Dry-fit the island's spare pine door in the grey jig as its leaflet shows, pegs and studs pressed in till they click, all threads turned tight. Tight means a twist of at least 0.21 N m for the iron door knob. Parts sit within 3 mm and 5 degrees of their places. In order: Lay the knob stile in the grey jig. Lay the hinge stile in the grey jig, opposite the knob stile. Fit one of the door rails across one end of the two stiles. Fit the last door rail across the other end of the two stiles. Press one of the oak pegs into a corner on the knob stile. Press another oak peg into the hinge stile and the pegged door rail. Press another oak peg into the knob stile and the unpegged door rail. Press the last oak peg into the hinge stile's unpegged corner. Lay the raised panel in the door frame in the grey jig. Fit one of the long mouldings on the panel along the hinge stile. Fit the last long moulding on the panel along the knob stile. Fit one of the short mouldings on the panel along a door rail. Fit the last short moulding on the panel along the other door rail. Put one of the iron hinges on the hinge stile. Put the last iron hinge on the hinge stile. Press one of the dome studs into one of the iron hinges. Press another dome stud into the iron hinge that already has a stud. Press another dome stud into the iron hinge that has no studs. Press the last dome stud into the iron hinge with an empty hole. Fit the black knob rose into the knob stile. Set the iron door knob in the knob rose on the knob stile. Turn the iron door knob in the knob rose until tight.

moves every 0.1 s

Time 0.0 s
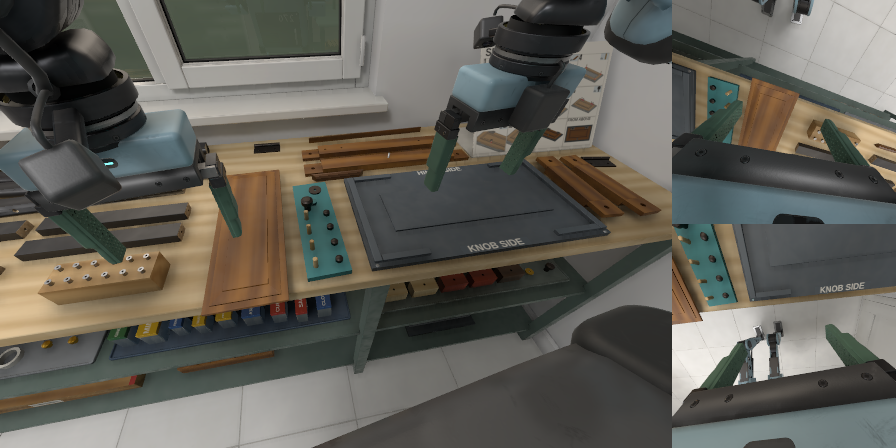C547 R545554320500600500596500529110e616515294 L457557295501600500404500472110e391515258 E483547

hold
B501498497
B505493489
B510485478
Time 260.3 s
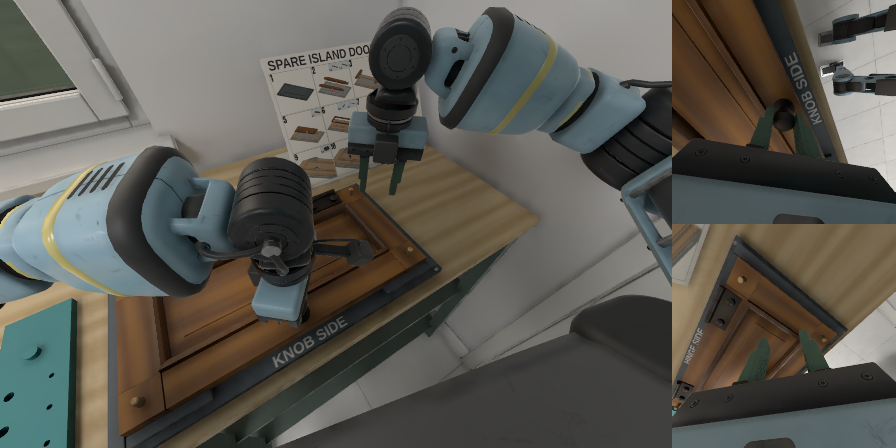C549 R519579339499600501599501483042e591540315 L486597291499600500484500401027e411548276 E483549

L501501500499558501500
L501501500499557501500
L501501500499557500500
L501501500499558500500
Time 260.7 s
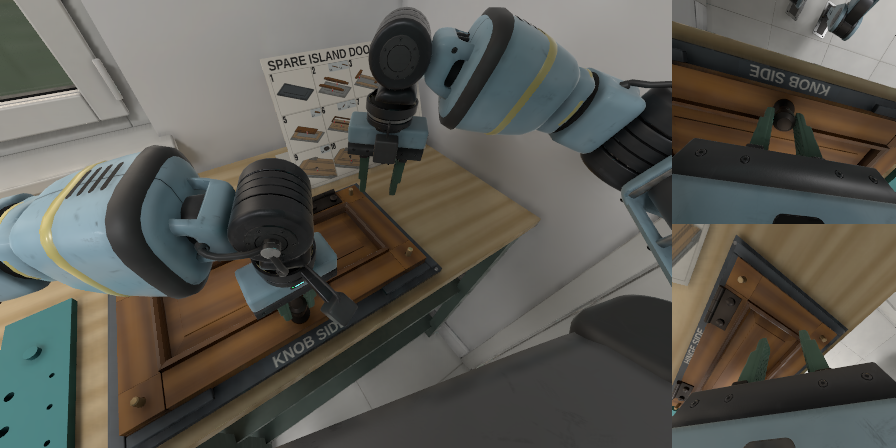C549 R519579339499600501599501483042e591540315 L486597291499600501410500457027e411547276 E483549

L500501499499558500500
L500501499499558501500
L500501499499557501500
L500501499499557501500
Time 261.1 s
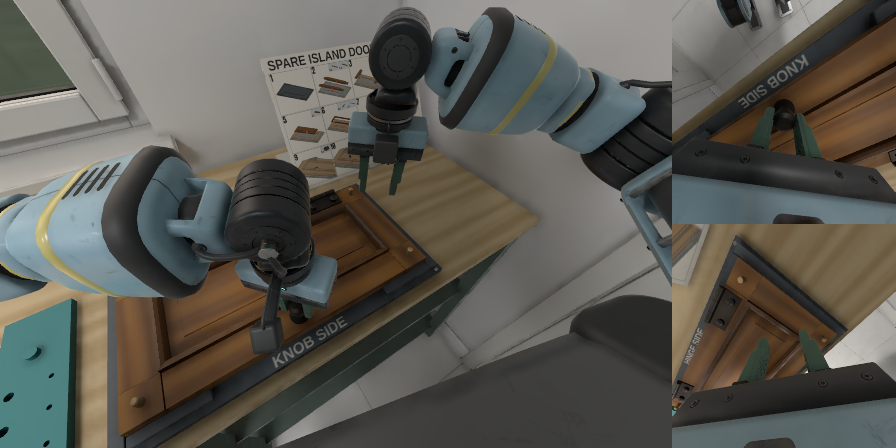C549 R519579339499600501599501483042e591540314 L486597291500600501408500539027e410547276 E483549

L500501499500558501500e499496500
L500501500500554500500
L500501500500534501500
L500501500500512501500
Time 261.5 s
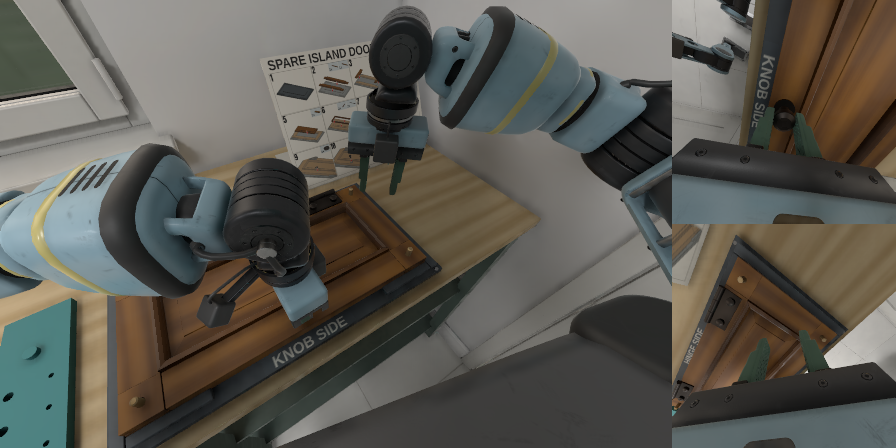C549 R519579339499600501599501483042e591539315 L486597291501600501447500585027e410546276 E483549

hold
L500501500500500500500
hold
hold
L500500500500500500500
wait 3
L500500500500500500510
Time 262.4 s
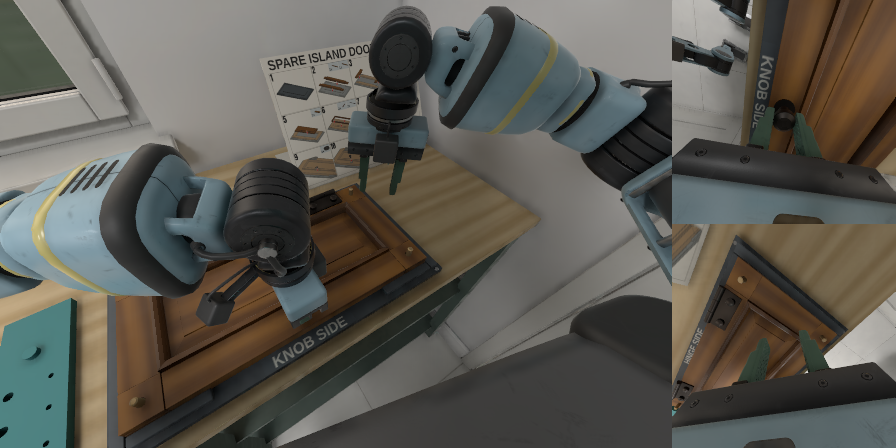C549 R519579339499600501599501483042e591539314 L486597291501600501449500586027e410546276 E483549

L500500500500500500508
hold
hold
L500500500500498500500
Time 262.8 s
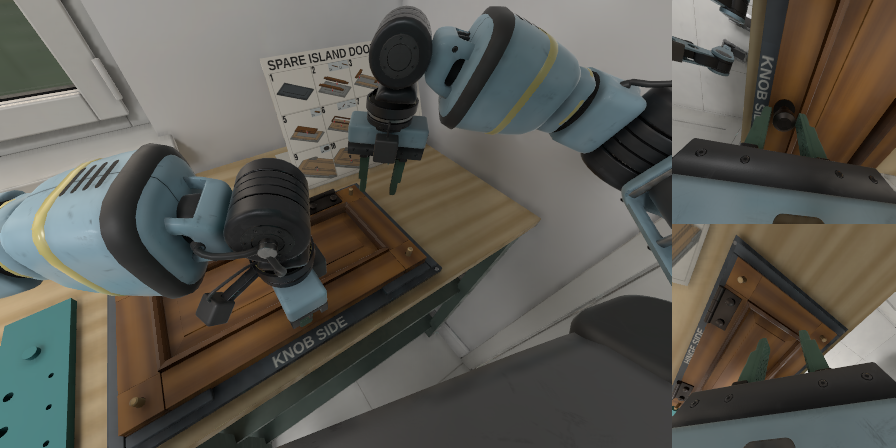C549 R519579339499600501599501483042e591539314 L486597291501600501449500586035e410546276 E483549

L500500500499481500500
L500500499499459499500
L499500499500446499500
L499500500500443500500
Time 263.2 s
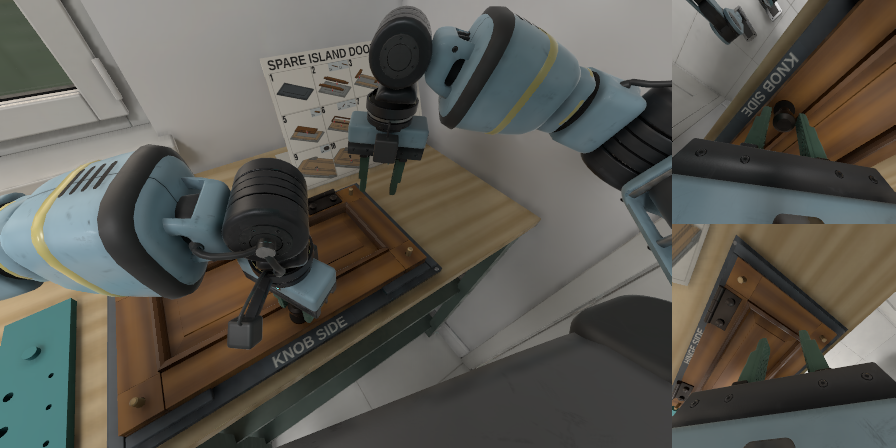C549 R519579339499600501599501483042e591539314 L486597291501600501409501542035e410546276 E483549

L500500500500442500500
L501500500500442500500
L500500500501442499500
L500500500501442499500e500498500
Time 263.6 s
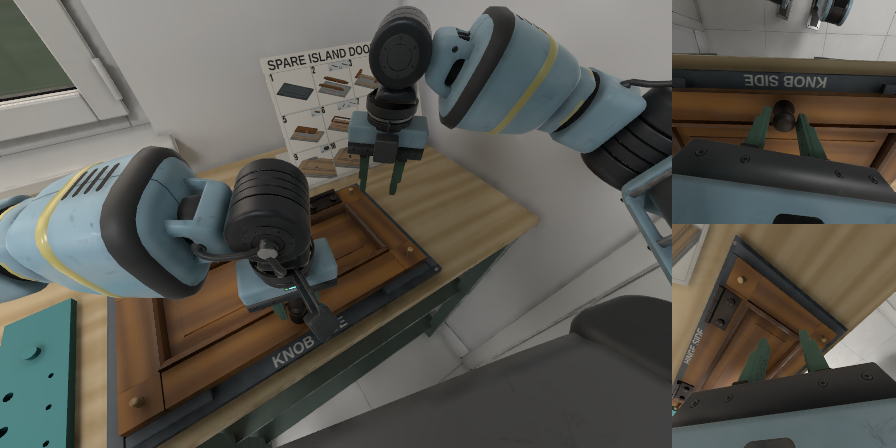C549 R519579339499600501599501483042e591539314 L486597291501600501409501458035e410547276 E483549

L499500500501442500500
L500500500500442500500
L500500500500442499500
L500500500501442500500
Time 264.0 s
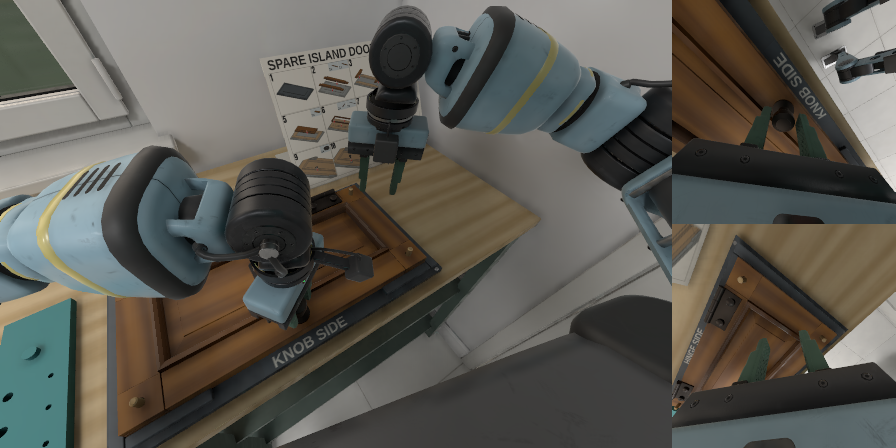C549 R519578339499600501599501483042e591539314 L486597291500600501472501404035e410547276 E483549

L500500500501442500500
L500500500501442500500
L500500500500442499500
L500500500500442499500
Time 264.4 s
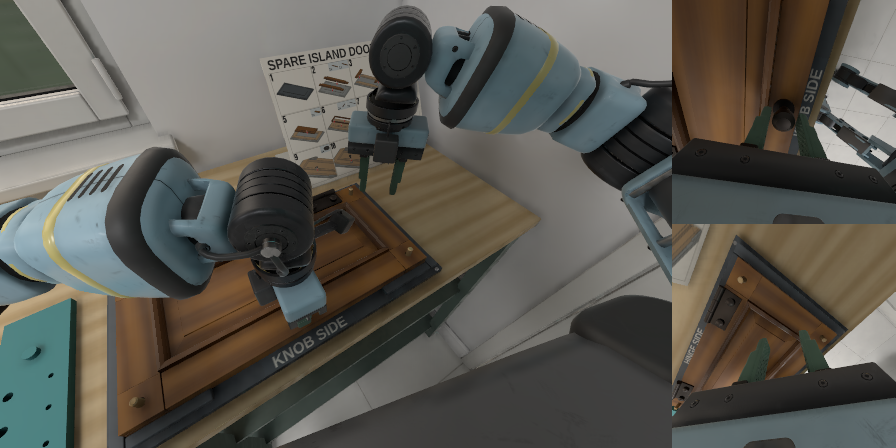C549 R519578339499600501599501483042e591539314 L486597291499600500545501411035e411549276 E483549

L500500500500442500500e500499500
L500500500501442500500
L500500500501442500500
L500501499500442500500
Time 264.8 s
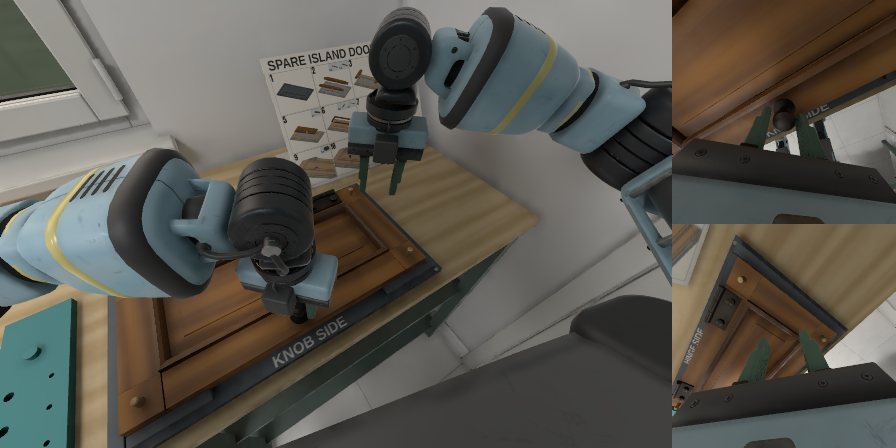C549 R518579339499600501599501483042e591540315 L486597291499600500599501487035e411549276 E483549

L500500500500442500500
L500500500500442500500
L500500500501441500500
L500500500501442500500
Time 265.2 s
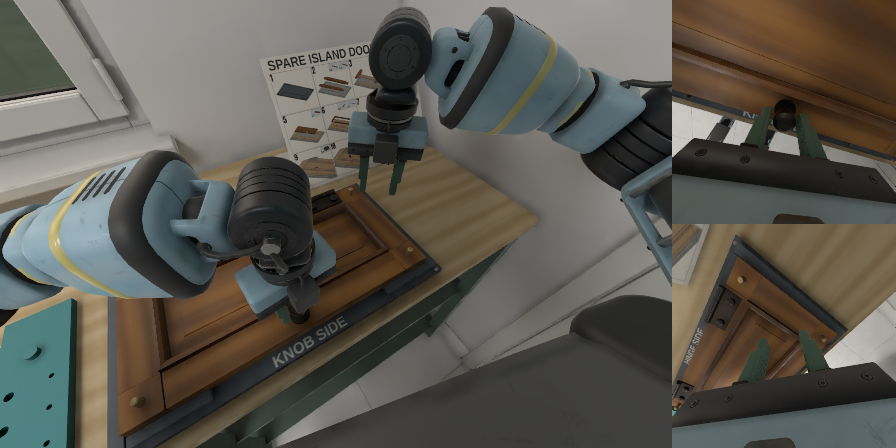C549 R519579339499600501599501483042e591540315 L486597291500600499574501567035e411551276 E483549

L500500500500442500500e499500500
L500500500500443500464
L500500500500459500500
L501500500500482500500
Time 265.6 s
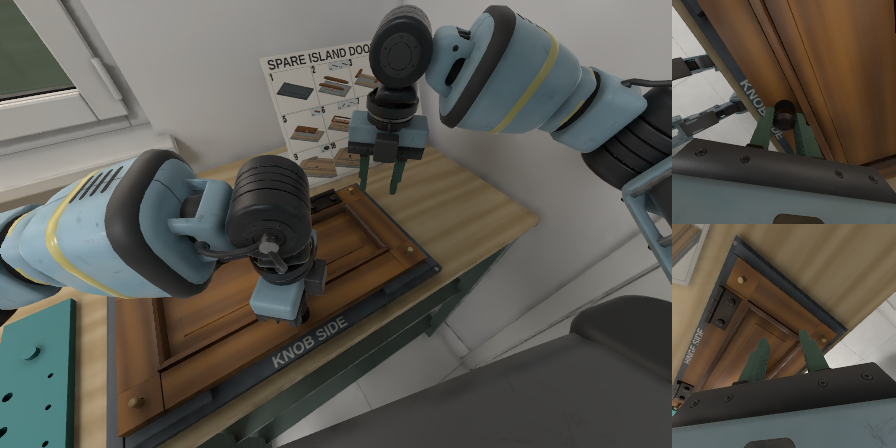C549 R519578339499600501599501483042e591539314 L486596291500600499516501599028e411551276 E483549

hold
hold
L500500500500517500500
L500500500500541500500
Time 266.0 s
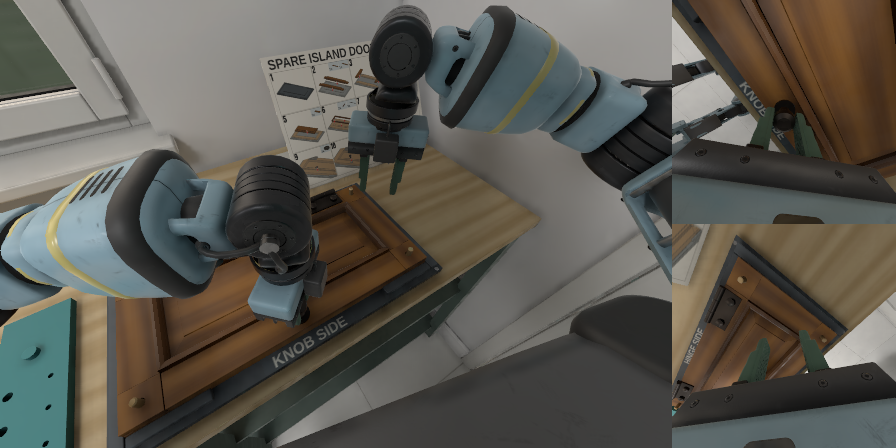C549 R519578339499600501599501483042e591539314 L486596291500600499531501595027e411551276 E483549

L500500500499555500500
L500500500499558500500
L500500500499558500500
L500500500499558500500
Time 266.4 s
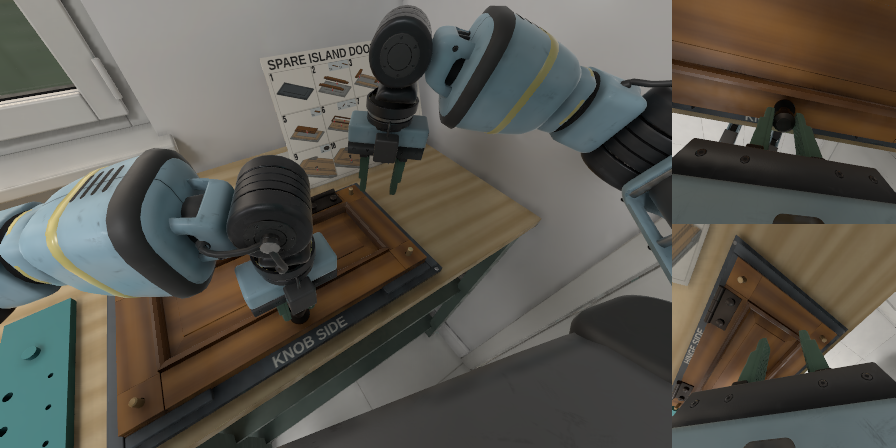C549 R519578339499600501599501483042e591539314 L486597291500600499592501538027e411550276 E483549

L500500500500558501500
L500500500500558501500
L500500500500558501500e499495500
L500500500499558501500
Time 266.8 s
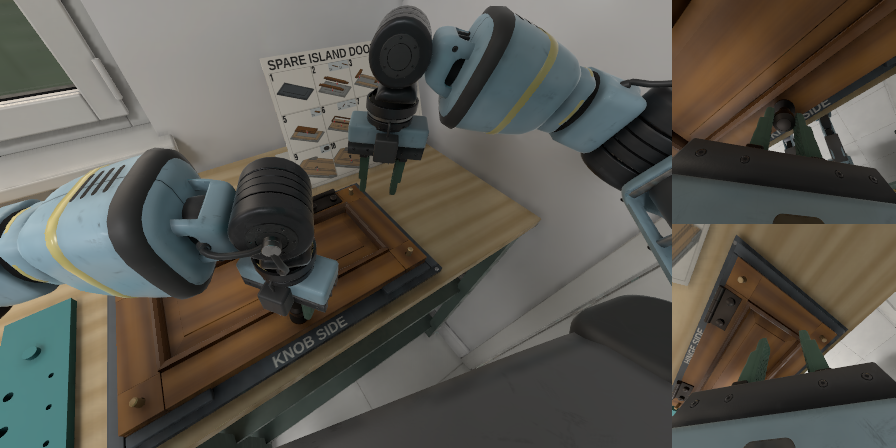C549 R519579339499600501599501483042e591540314 L486597291499600500589501455027e411549276 E483549

L500500500499558501500
L500500500500559501500
L500500500500559500500
L500500500499558500500
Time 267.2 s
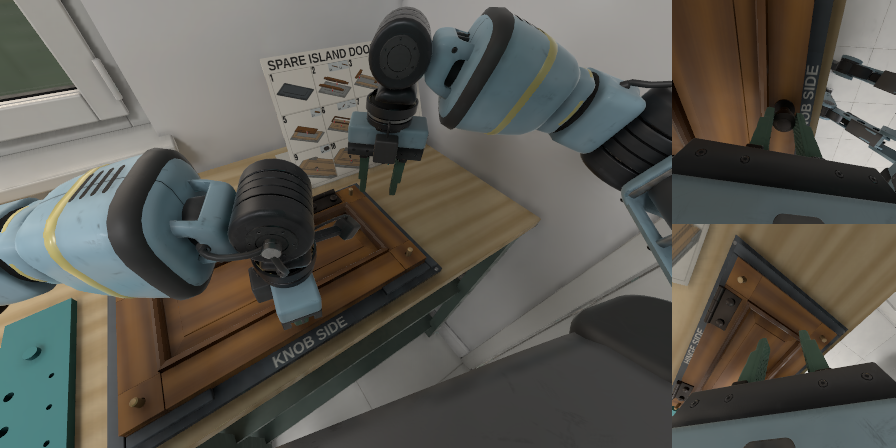C549 R519579339499600501599501483042e591540314 L486597291499600501524501403027e411549276 E483549

L500500500500558500500
L500500500499558500500
L500500500499558501500e499495500
L500500500499558501500
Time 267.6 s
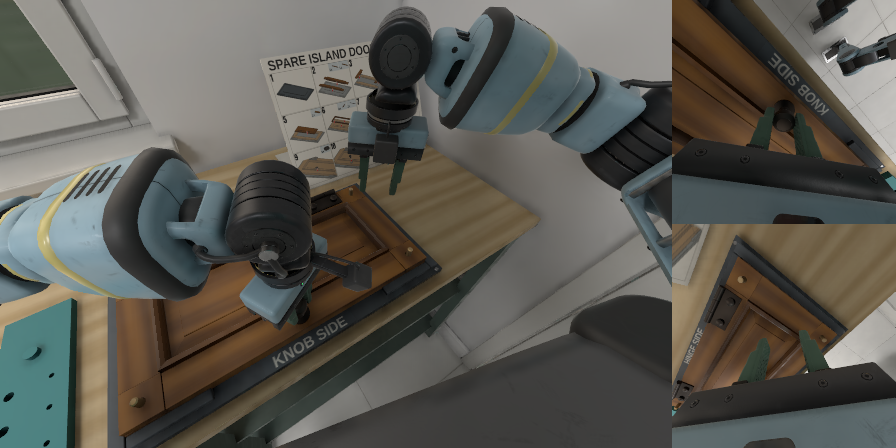C549 R519579339499600501599501483042e591540315 L486597291500600502442501419027e410548276 E483549

L500500500499558501500
L500500500499558500500
L500500500499558501500
L500500500499558501500
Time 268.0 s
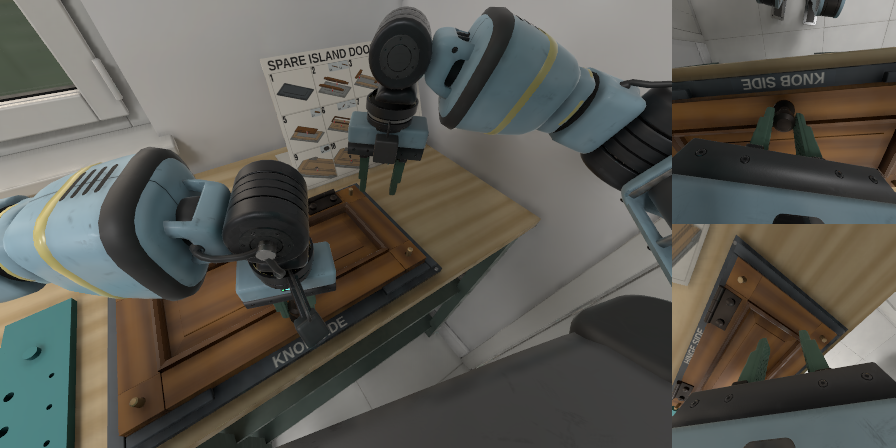C549 R519579339499600501599501483042e591540315 L486597291501600501402501480027e410547276 E483549

L500500500499559501500
L500500500500558501500
L500500500500558501500
L500500500500558501500
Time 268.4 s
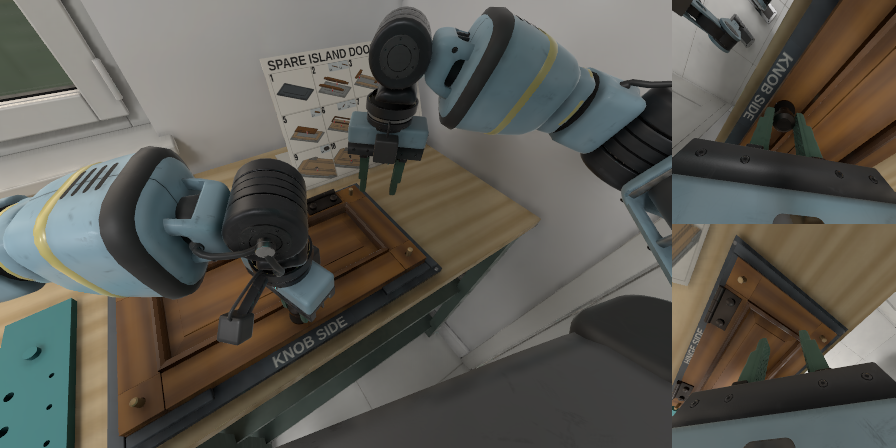C549 R519579339499600501599501483042e591540315 L486597291502600500428501569027e409547276 E483549

L500500500500542501500
L500500500500518501500
hold
hold
